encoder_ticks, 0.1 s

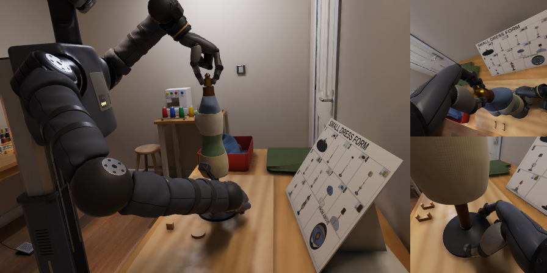R joints 44 47 -77 87 122 -34 -30, 458 -97 834, -36 54 -76, 76 64 9, 70, tips 20 4 124, 24 88 126, 8 90 124, -10 41 65, -21 40 58. L joints 127 4 -96 101 90 -92 109, 440 -73 1228, 0 0 -100, -97 -23 0, 16, tips 15 -31 124, 24 -61 126, 6 -63 125, -9 -40 59, -21 -40 53. Torso joints 761. Base. Camera 394 -878 1270, 3 97 -25, 100 -5 -8
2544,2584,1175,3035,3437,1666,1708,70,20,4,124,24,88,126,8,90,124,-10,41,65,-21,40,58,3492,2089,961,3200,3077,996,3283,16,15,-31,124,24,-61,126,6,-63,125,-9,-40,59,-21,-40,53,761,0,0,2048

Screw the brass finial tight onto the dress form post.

2537,2579,1173,3027,3436,1668,1702,68,15,6,124,24,88,126,6,88,126,-10,41,65,-21,40,58,3438,2188,1004,3277,3008,1124,3026,1,16,-40,122,23,-55,124,6,-58,124,-10,-41,57,-21,-40,52,761,0,0,2048
